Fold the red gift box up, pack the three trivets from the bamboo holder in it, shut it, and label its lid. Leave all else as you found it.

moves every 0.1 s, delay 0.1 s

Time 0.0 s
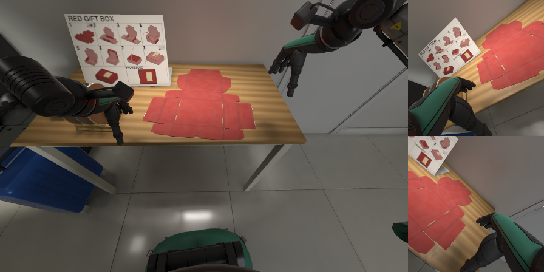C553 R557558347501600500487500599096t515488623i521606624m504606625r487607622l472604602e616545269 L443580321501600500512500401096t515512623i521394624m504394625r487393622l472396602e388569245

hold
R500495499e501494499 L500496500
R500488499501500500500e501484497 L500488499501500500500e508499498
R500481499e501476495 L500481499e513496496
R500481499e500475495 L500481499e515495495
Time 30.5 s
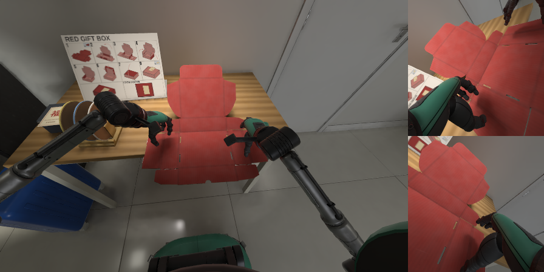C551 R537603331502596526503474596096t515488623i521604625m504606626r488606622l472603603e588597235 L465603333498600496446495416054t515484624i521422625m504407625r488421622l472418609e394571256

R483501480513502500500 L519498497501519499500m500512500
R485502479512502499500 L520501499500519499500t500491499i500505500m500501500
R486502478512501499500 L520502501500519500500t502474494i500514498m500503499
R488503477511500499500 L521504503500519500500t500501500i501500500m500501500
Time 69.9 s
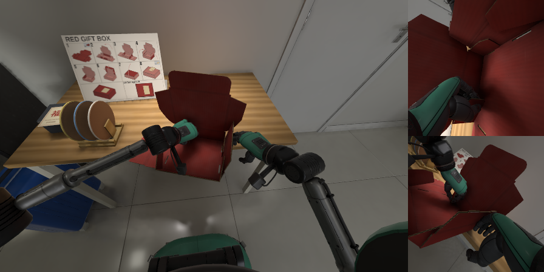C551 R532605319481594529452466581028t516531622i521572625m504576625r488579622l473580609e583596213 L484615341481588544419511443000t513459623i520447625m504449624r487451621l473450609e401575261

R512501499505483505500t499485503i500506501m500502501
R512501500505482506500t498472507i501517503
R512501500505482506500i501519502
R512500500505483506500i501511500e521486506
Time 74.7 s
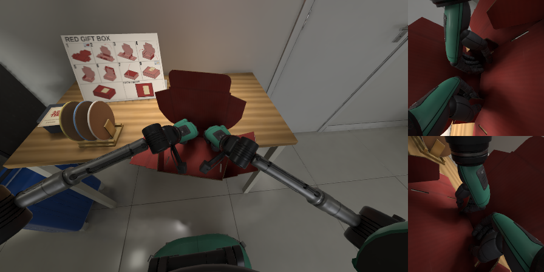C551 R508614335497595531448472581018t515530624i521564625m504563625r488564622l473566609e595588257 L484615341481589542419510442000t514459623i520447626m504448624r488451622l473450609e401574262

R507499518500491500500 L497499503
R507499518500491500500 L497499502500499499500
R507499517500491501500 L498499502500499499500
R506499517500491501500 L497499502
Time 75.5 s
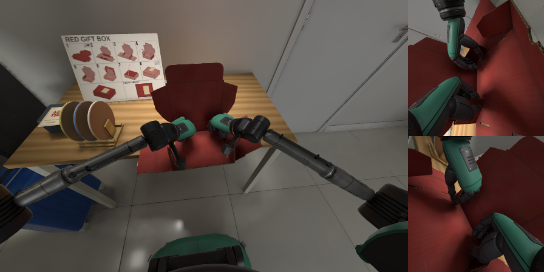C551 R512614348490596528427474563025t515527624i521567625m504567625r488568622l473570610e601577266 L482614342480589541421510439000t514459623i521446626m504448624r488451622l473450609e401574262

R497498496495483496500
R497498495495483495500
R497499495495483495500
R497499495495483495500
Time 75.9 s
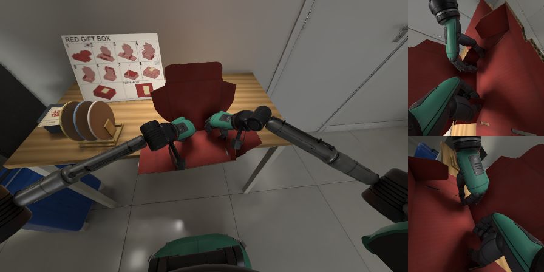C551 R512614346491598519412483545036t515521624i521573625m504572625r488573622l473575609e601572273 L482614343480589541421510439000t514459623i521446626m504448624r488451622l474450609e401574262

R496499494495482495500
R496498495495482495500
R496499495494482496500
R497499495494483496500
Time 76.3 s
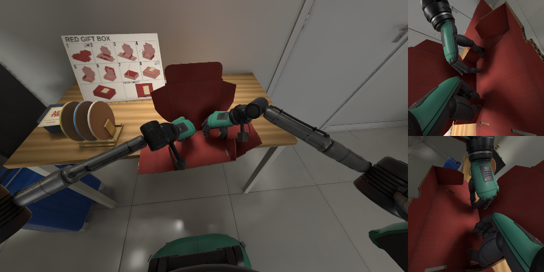C551 R510614343494599512404491525036t515521624i521573625m504572625r488573622l473575609e599570277 L482614342480589541421510439000t514459623i521446626m504448624r488451622l474450609e401574262

R496499494495483495500
R496500495495483495500t500497500i500503500m500503500r500503500l500503500
R496502495495484495500
R497504496496486496500i500502500 Lt504464479l502501499
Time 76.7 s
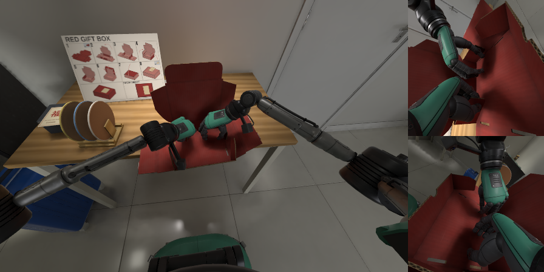C551 R509614341500600502400500499040t515519624i521575625m504574625r488575622l473577609e591569284 L482614342480589541421510439000t514459623i521446626m504448624r488451622l474450609e401574262

R498510497498492498500e492499507
R500514499499497499500
R500511500
R501507500 Lm501510494l500500499
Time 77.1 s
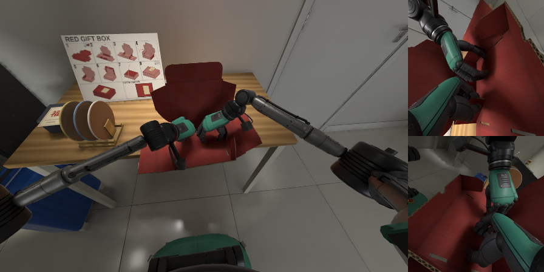C551 R508617340501600501400501491040t515519624i521574625m504574625r488576622l473578609e589569286 L482614343480589541421510439000t514459623i521447626m504448624r488450622l474449609e401574262

hold
Ri500501501
Rm500502501 Lm502511494r501508495l501499500
Rt501500500i500502501
Rm500502501 L501499499
L501498499i498525487l498499500
Ri500503501m500503501
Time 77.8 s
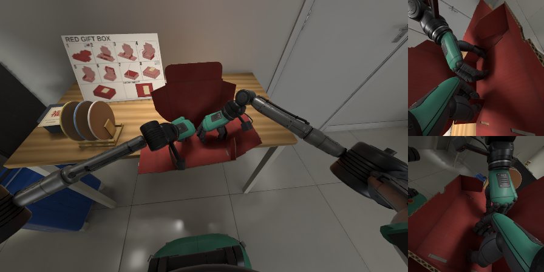C551 R508617340500600500400500491040t515518624i521574625m504574625r488576622l473578609e589569286 L482614342480589541421510439000t513459623i521447626m501449624r488450621l474447608e401574262

hold
hold
L499496501494497499500t502470484i499521490m503510494r501508496
Ri499504501 L497494502487493498500t501475488i499518492m503509495r501507496l500499501
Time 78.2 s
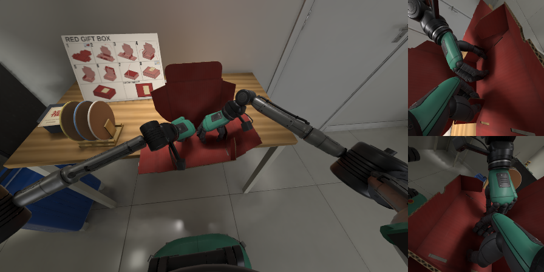C551 R508617340500600500400500491041t515518624i521574625m504575625r488576622l473578609e589569286 L482614342480590538422508438000t513459623i520447626m501448624r488450621l473447608e401574263

L496492503483491497500t500479491i499516493m503508496
L495493502482492497500t500481492i498514494m503507496
L494494503482495497500t500481493i499511495m502506497r502508496l500501500
L492494503483499496500t501482493i502507497m501505497
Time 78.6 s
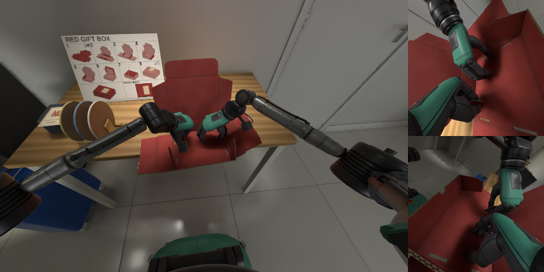C551 R508617340500600500400500491042t515518624i521575626m504576626r488576622l473578609e589569286 L480612342480597516428497431000t511461624i518449625m504448624r487448622l472445609e404572267

L491494503484504495500t501482493m501504498r501508496
L490494503486509493500t501482493r501507496
Ri499503500m500501500 L490493504487511492500t501483494
L489494504488512491500i499505498m500503498
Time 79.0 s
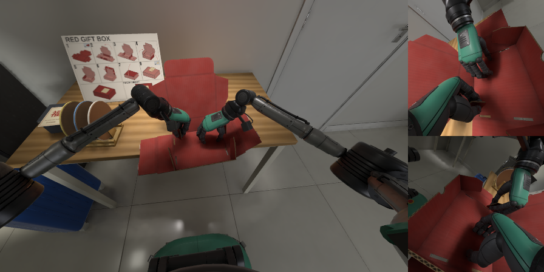C551 R508617340500600500400500491042t515518624i521575626m504576626r488576622l473578609e589569286 L477608342489599494420488441000t511462624i521449625m505448624r488447622l473445609e405568271

L489494504487512491500t501484494
L489494505487512491500
Rm500500501 L488495506487511490500t502484494r501507497
L488495507488510490500t501488496i500504499m500503499r501505497
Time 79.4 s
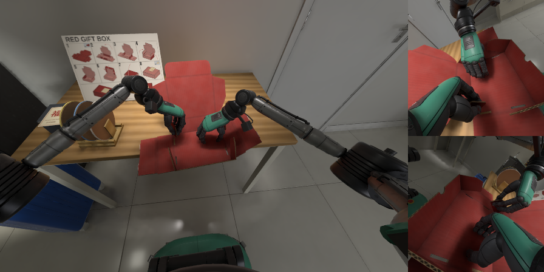C551 R508617340500600500400500491042t515518624i521575625m504576625r488576622l473578609e589569286 L474606343498598479411489457000t511462624i520449625m505448624r488447622l472446609e408566274

L487496507488509490500t500496499i500501500m500501500r500502499l500501500
Rm500499500 L488497507489508491500t500501500i500499500m500499500r500499500l500499500
L491499505492505494500t500501500m500499500l500499500
L495501503t500499500i500500499m500500499r500501500l500501500
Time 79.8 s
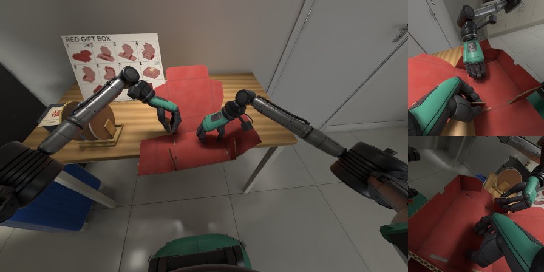C551 R508617340500600500400500491042t515518624i521575625m504576625r488576622l473578609e589569286 L470604345508592462404496471002t511464624i520448625m505447625r488445622l473444610e415563280

L497503502499500500500i500499500m500500499r500501500l500500499
L497503501499499500500t500502499i500496500m500496500r500497500l500497500
L498504500498499500500t502508499i500488501m500490501r500489499l499489500
Rm501499500 L499505499t503509499i500489501m500490501r500488499l499489500
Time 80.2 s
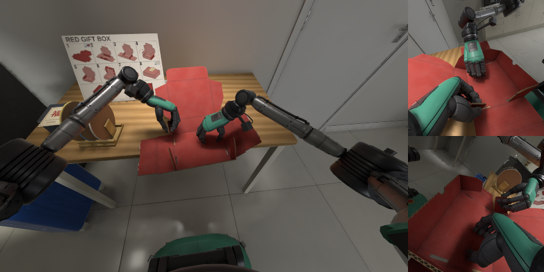C551 R508617340500600500400500491042t515518624i521575625m504576625r488576622l473578609e589569286 L469605345509591461405496470009t512467624i520444625m505442624r488442622l473440610e416563280

L501504499499500500500t503506500i500492501r500492500l500492499
Ri500502501m501498501 L501503499499500500500t502501500r500498500
L500502499m499499501
Li500499500
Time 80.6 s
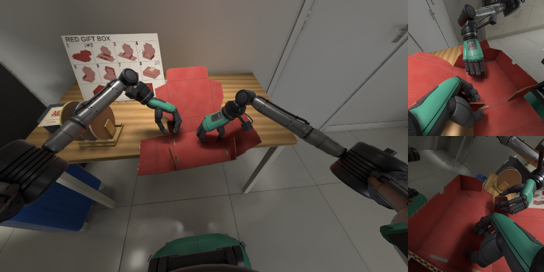C551 R508617340500600500400500491041t515518624i521575626m505575626r488576622l473578609e589569286 L469606344509591459405496471021t515472624i520436626m504436625r488434621l473432609e416564280

R502507500m499499500 Lt500499500l500501500
hold
Ri500503500 L501500501t500498501i500504500m500504500r500502500l500502500
L502500501t500496501i500505500m500505500r500504500l500504500
L502499501500499500500t500496500r500504500
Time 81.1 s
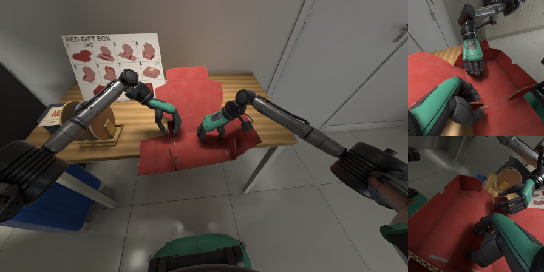C551 R508617340500600500400500491041t515518624i521575625m504575625r488576622l473578609e589569286 L469606344509591459405496470016t515470625i521439626m504439626r488436621l473434609e416564280

L502499501499498500500t501496499i500503499m500502499r500504500l500504500
L503499501t501488496i500507497m500504498r500509500l500509500
L504500502500498501500t500496500i501505500m500505500r500504500l500503500
Rm500501500 L504500502500497502500i501502501r500505500l500504500
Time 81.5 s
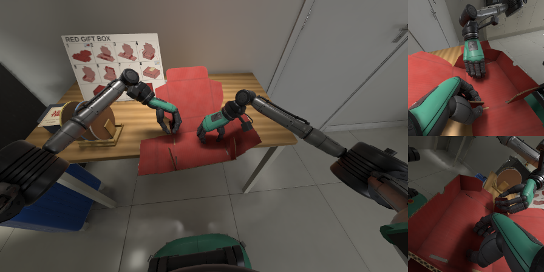C551 R508617340500600500400500491041t515518624i521575625m504575625r488576622l473578609e589569286 L470606344509591459405495468002t515462623i521445624m504443625r487443622l473442609e416564280

L503501501499497503500t500506502i500501502m500504501r500500499l500499500
L503501501499497503500i500505500m500505500
L504500502499497503500t501488496i499507497m501504498r500501499l500499500
L504500501500496504500t503469487i499515493m501507496r500502499l500501500
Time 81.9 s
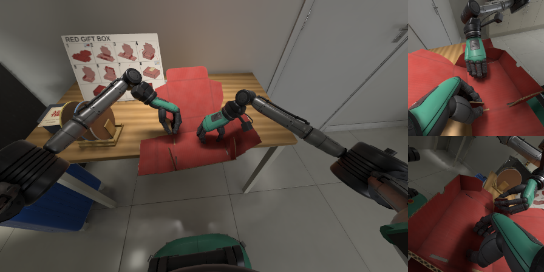C551 R508617340500600500400500491042t515518624i521576625m504575625r488576622l473578609e589569286 L472606345507591458407491464001t515465624i521449625m504448625r487444621l473441609e417564280

L505502499504495506500t506457477i498519489m501511493r501504499
Ri500501501 L505504496509493508500i498521489m501513493r501504499e483503490
L506506494512492509500t506463478i497521488m501514492l500501500e479504486
L507508493513492509500i498522488r500505498l500501500e480504486
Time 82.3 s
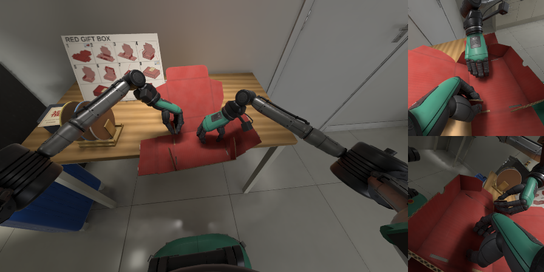C551 R508617341500600500400500491042t515518624i521576626m504575625r488576622l473578609e589569286 L474607344501595469412486455000t516460623i521449625m507447625r488444621l473442609e411565277

L507509493514492509500l500502500
L506509494514491510500
L505510495515491509500
L504510495516492508500
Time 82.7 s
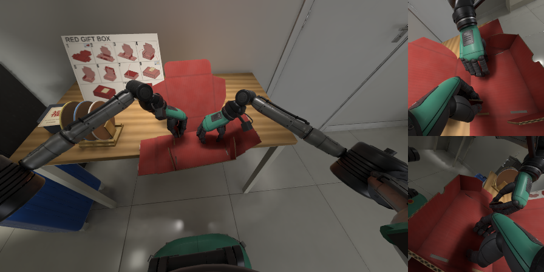C551 R508617340500600500400500491042t515518624i521576626m504575625r488576622l473578609e589569286 L477610342491599488420486442000t515460623i520449625m502447625r487445621l473443609e405566272

L502511494517494506500i499523487l500502499
L501511495518495506500
L501511495518495505500
Ri499500500 L501512496518495505500
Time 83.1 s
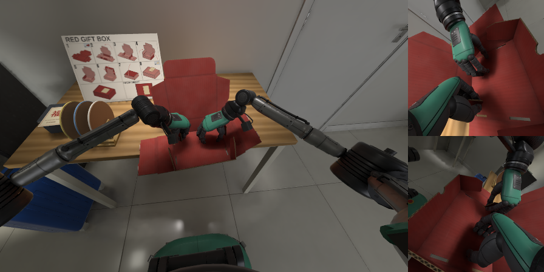C551 R508617340500600500400500491042t515518624i521576626m504575625r488576622l473578609e589569286 L478614340484598512425496434000t515460623i520449625m502447625r487445621l472444609e401570266

L501514497515496504500
L500516498510498503500
Ri500500501 L498513499505499502500
Ri501500500
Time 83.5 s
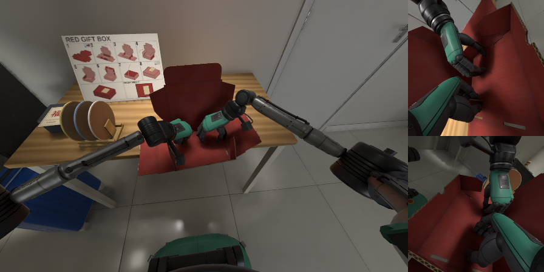C551 R508617341500600500400500491042t515518624i520575625m504575625r488576622l473578609e589569286 L479617340480594528426504433000t514460623i520449624m502448625r487446620l473445608e400573263

hold
hold
Li499520489
Re496510496
Rt499500500e490519492 Li499521489
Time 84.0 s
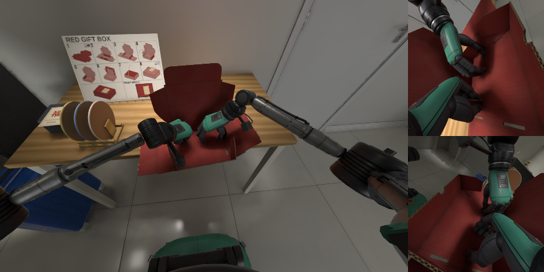C551 R508617341500600501400500491042t515518624i521576625m504575625r488576622l473578609e588570286 L479617340480594528426505433000t514460623i520449624m502448625r487446620l473445608e400573263

R501507499i500499500e486524489
Ri500499501e484524489 Lt507463479i499522488
Re482524489
Ri501499501m500500501e481523489 Li499521489
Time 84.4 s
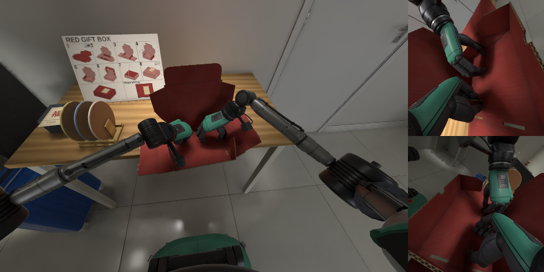C551 R508617341500600501400500491042t515518624i521575625m504575625r488576622l473578609e582580282 L479617340480594528426505433000t514460623i520449624m502448625r487446620l473445608e400573263

R502508499
Ri501499500e493507495
Rm500500499
Li499522488l499501500
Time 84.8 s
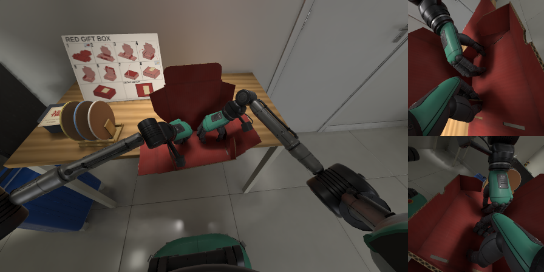C551 R508617341500600501400500491041t515518624i521575626m504575626r488576622l473578609e579584279 L479617340480594528426505433000t514460623i520449624m502448625r487446620l473445608e400573262

hold
R502505499t500497500i501502500m500503500r500503500l500503500
R504487498499500498500t501490500i502509500m500508500r500508500l500506500
R505464496499500499500t501487500i502515500m500512500r500512500l500512499 Li499520489l500501500
R507445496500502501500i500512500
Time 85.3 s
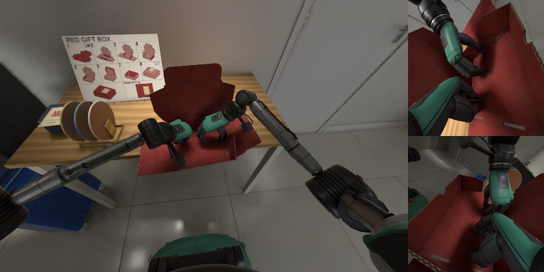C551 R509613340501600500400501491053t515513624i522581625m504580625r488581622l473583610e580582280 L479617340480594528426504433000t514460623i520449624m502448624r487446620l472445608e400573262

R509444494499503502500t500500501i499500500m500501500r500501500l500501500
R516456495496506506500t500498500i499500500m500503500r500502500l500500501
R523472495492510509500t500493500i499506500m500508501r500508500l500504499 Li499522488l500502500
R528487495490513511500t500488500i500512500m500513501r500513500l500509497
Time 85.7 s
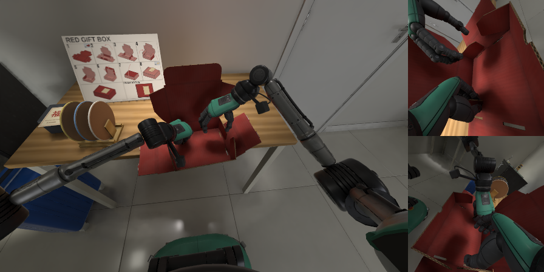C551 R514593337495600498400495498065t515507625i521587626m504587625r488588622l472589609e586579280 L479617340480594528426505433000t514460623i520449624m502448624r487446620l472445609e400573262

R528494495490514512500t500490500m500509500l500509496 Li499521489
R527498496490513512500
R528499496490513512500 Li499520489l501503499
R528499496490513512500
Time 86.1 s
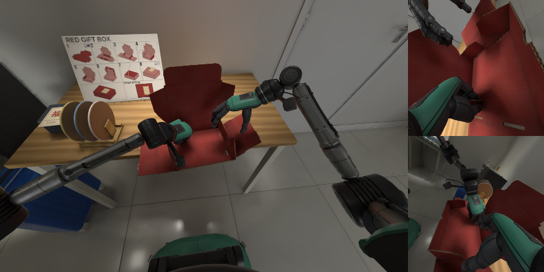C551 R525590334477596487404479518088t515495624i521598626m504598625r488599622l473596607e593582270 L479617340480594528426504433000t514460623i520449624m502448624r487446620l472446609e400573262

R528499495490514512500
R527499495491513512500
R527499495491513511500
R527500495490513511500
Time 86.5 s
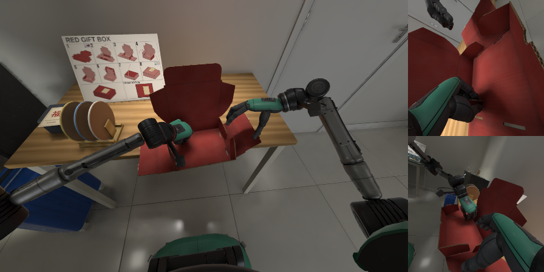C551 R535589332457588481414467539088t515495624i521598626m504598625r488599622l473596607e598585258 L479617340480594528426504433000t515460623i521450624m502448624r487447620l472446609e400573262

R527500494490513512500
R527500494491513512500
R527499494491513512500
R525500494490513512500
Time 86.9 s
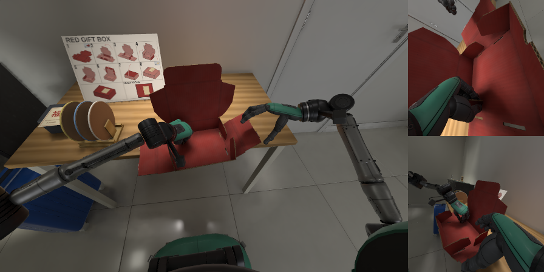C551 R545588329441579480428460557088t515495624i521598626m504598625r488599622l473596607e600587249 L479617340480594528426504433000t515460623i521450624m502448624r487447620l472446609e400573262

R523502495490513512500t500499500i500501500m500501500r500501500l499504498
R519505495490512512500
R515507496491512513500
R510509497491512513500
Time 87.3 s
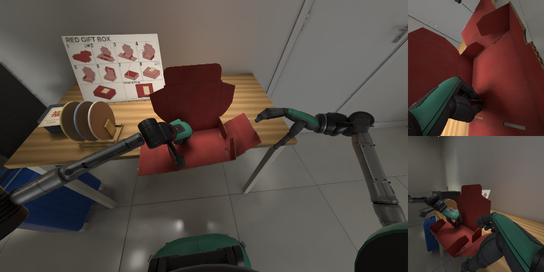C551 R554588327423562483450458576090t515494624i521599625m504599625r488600622l473596606e597591237 L479617340480594528426504433000t515460623i521450624m502448624r487447620l472446609e400573262

R507511497491511513500
R505513497491511514500
R504514497491511514500
R503514497491511514500
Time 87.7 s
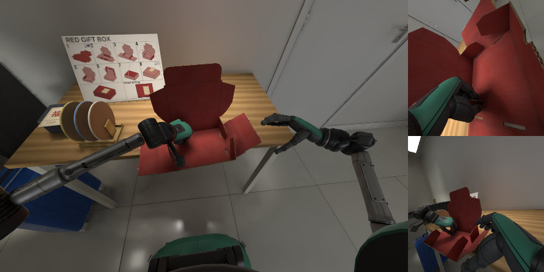C551 R557592326411544491472461588090t515494624i521599625m504599625r488600622l473597606e591595229 L479617340480594528426504433000t515460623i521450624m502448624r487447620l472446609e400573262

R503513498491511514500
R502514498491512514500
R502514497491512514500
R502513496492511514500
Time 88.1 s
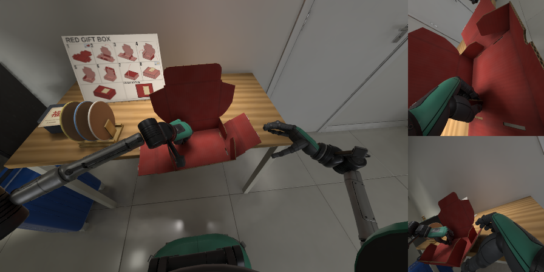C551 R558596325403524502494469595090t515494624i521599625m504599625r488600622l473597606e583598221 L479617340479594528426504433000t515460623i521450624m502448624r487447620l472446609e400573262

R501513497492511514500
R495517497491511513500e482502480
R486521495492511512500e485499477
R471525494495507508500e492496478 Lt507464479m503513493l501504499
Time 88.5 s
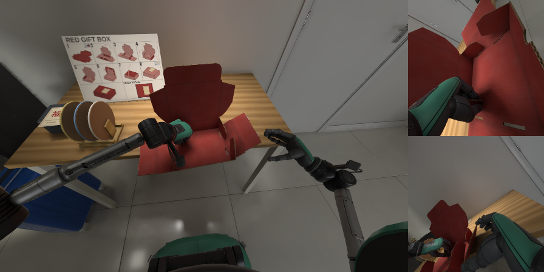C551 R558600324401508514512479597090t515494624i521599625m504599625r488600622l473597606e576599215 L479617340479594528426504433000t515460623i521450624m502448624r487447620l472446609e400573262

R460526495498503504500e499495484
R469519497e502497492 Lt507464480i498521489m502512494
R486508499 Li498521488m501511494l501504499
Li498520489
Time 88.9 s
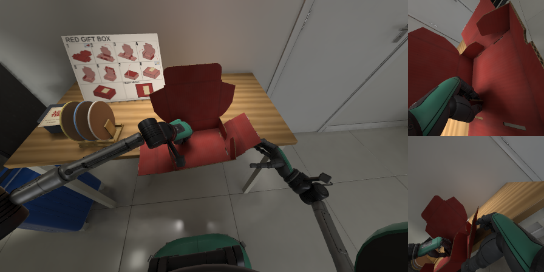C551 R545609322402501520520485597090t515494624i521599625m504599625r488600622l473597606e575598208 L479616340479594528426504433000t515461624i521450624m502449625r488447620l472447609e400573262

R500500500 Lm503512493
R500500501t500499500i500502500m500502500r500501500l499504498 Lm501510495l501505498
R495499503506500501500e495503505 Li498521489m499509496
R488497505513500503500t500498500i500502500m500502500r500502500l499505498e490507511 Lm498508497
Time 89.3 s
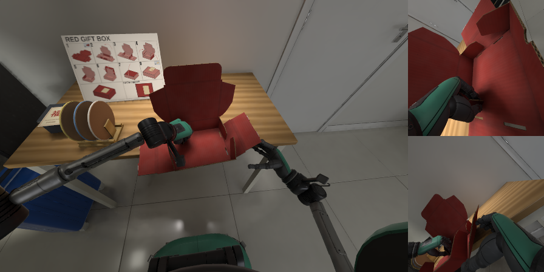C551 R545609322402501520520484597092t515493624i521601625m504600625r488601622l473597606e574598209 L479616340479594529426504433000t516461624i521450624m507448625r488447620l472447609e400573262

R482497505517501504500t500497499i500503499m500504500r500504500l499505497e485508513
R480496504518502505500t500497499e482508512 Li499519490m500510495l502505498
R476495501516505506500e472508507
R473495498514507507500t500503501i500496501m500497500r500498500e463507502
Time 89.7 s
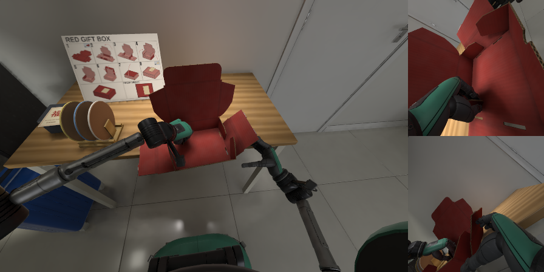C551 R538608323403490521523463590096t515490624i521604625m504604625r488604622l472602603e566602214 L479617340479594528426504433000t515461624i520450624m505449625r488447620l472448609e400573262

R478495499510505505500t500507501i500492501m500495500r500496500l500497502
R487496501507501502500m500495500r500496500l501494504
R493497503505498500500i500495500m500495500r500496500 Li499521489l503505498
R495497503504496499500t500504501i500497501m500498500r500494500l500495502
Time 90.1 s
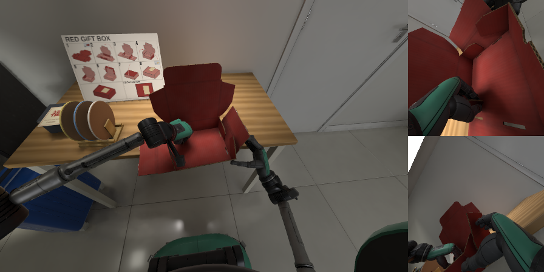C551 R531605323405481525531454583088t515496625i521598625m504600625r488601622l472600605e559603214 L479617340480594528426504433000t515461624i520450624m505449625r488447620l472448609e400573262

R494497503504496499500t500506501i500497501r500494500 Li499519490
R494497503504496498500t500508501i500496501m500498500r500494500l499498501
R494497504504496498500
R495497504504495497500
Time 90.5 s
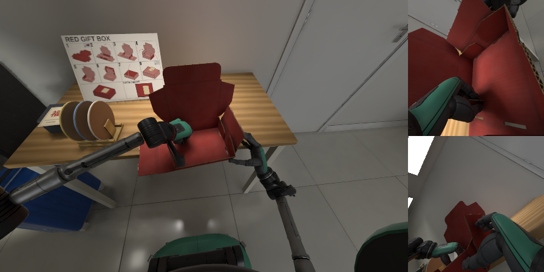C551 R529604324403482518525448582079t515501625i520594626m504596625r488593622l472592608e560604219 L479616340479594528426504433000t516461624i521450624m505449625r488447620l473448609e400573262

R494496504504493495500r500499500
R494496504503491493500t500503500i501499500m500499500r500499500
R494496504503491493500
R494497503503491494500i500499500r500499500e520498514 L498509499499499500500
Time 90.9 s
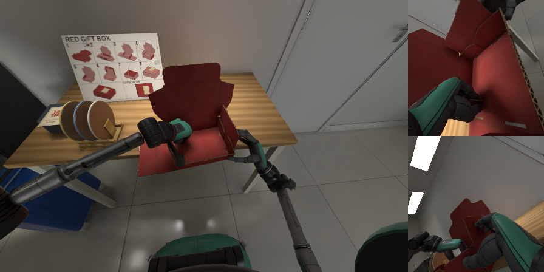C551 R527603325401488507512442581076t515502625i521592626m504595625r488592622l472593608e565604225 L479616340479594528426504433000t516461624i521450624m505449625r488447620l473448609e400573262

R496498502502494496500t500503500i500498500m500499500r500498500l500499500e517498510
Rt500504500m500498500
Rt500506500i500497499l500499500
Rt500507500m501497500r500499500
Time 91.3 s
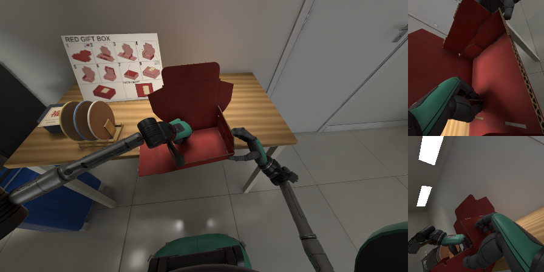C551 R526603325400492500505440580074t515503625i521591626m503595625r488590622l472591608e569603227 L479616340479594529427504432000t516461624i521450624m505449625r488448620l473448609e400573262

Rt500509500i500496500m501496500r500498500l500498501
Rt500510500i500495501m501494501r500497500l500497501
Rt500511499i500493500m500493500r500496500l500496501
Rt500511499i500493500m500493500
